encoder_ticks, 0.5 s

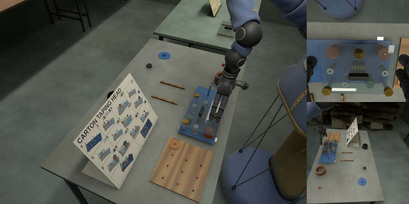R joints 122 14 -111 131 -61 16 137, 501 49 165, 0 0 -100, 37 93 0, 152, tips 0 -89 177, 15 87 178, -15 87 179. Torso joints 647. Base. Camera 760 756 903, 5 -69 -73, -100 -8 0
3435,2204,785,3533,1358,2226,3606,152,0,-89,177,15,87,178,-15,87,179,647,0,0,2048

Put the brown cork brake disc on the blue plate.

3432,2205,784,3534,1360,2222,3528,116,0,-72,177,15,64,178,-15,65,179,647,0,0,2048
